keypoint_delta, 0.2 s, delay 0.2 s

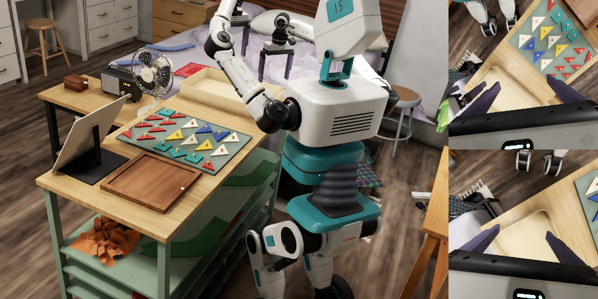R 288 726 1834, 0 100 0, -91 0 -42, 128. L 65 583 1692, 0 100 0, -91 0 -42, 128. Base. Camera 1687, 4 52 85, 100 -8 0

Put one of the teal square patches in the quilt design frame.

R503500500499500500499499500 L502499501499499499499500499 B508501527
